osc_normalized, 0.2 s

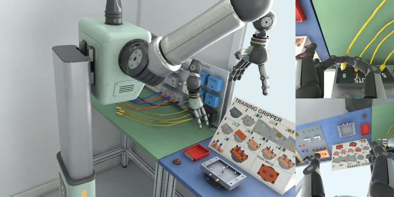R 479 -313 1336, 0 0 -100, 0 100 0, 126, tips 0 -75 145, 23 74 147, 0 74 147, -23 74 147. L 590 81 957, 19 0 -98, 1 100 0, 0, tips 0 9 129, 23 -77 145, 0 -5 130, -23 -78 145. Base. Camera -353 -964 1707, 47 78 -42, 87 -49 6

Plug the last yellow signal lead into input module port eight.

[0.000, -0.003, -0.001, 0.000, 0.000, 0.000, -1.00, 0.000, 0.000, 0.000, 0.000, 0.000, 0.000, 0.000, 0.000, 0.000, 0.000, 0.000, 0.000, 0.164, -0.030, -0.085, 0.003, -0.026, 0.194, 1.00, 0.000, 0.000, 0.000, 0.000, 0.000, 0.000, 0.000, 0.006, -0.005, 0.000, 0.000, 0.000, 0.000, 0.000, 0.000]
